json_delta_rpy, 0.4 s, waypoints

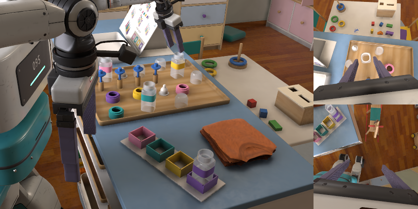R 301 -219 323, 0 0 -100, 0 -100 0, 128. L 477 730 155, 31 26 -91, 65 -76 0, 58. Base. Camera 452 -757 760, -2 85 -52, 100 6 5

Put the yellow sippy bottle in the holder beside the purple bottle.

{"right": {"position": {"x": -0.1, "y": -0.2, "z": 0.1}}, "left": {"position": {"x": 15.8, "y": 12.8, "z": -21.4}, "rotation": {"roll": 0.4, "pitch": -0.1, "yaw": 0.1}}, "base": {"forward": -0.3, "left": 0.0, "turn_left": 0.0}}
